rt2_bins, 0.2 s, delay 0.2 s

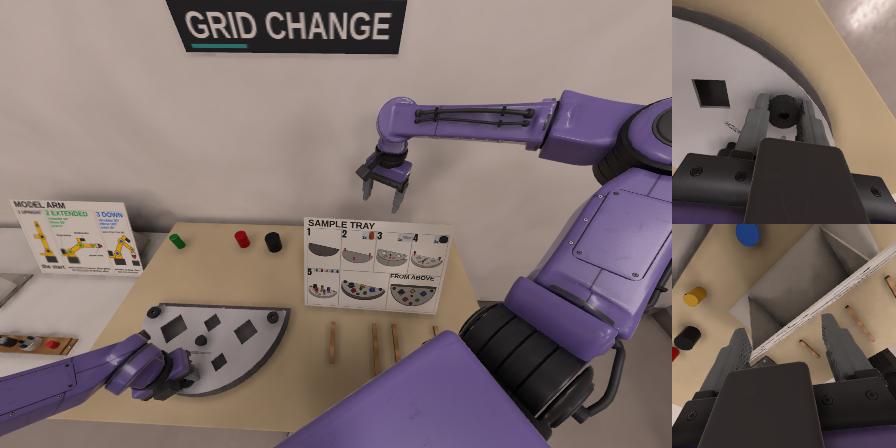R 453 -352 325, 0 0 -100, -90 -44 0, 74. L 365 251 60, 0 0 -100, -10 99 0, 31. Base. Camera 120 -37 733, 58 -31 -75, -47 -88 0

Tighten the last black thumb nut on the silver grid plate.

0 128 128 128 128 128 128 53 128 128 128 127 126 46 255 128 128 128
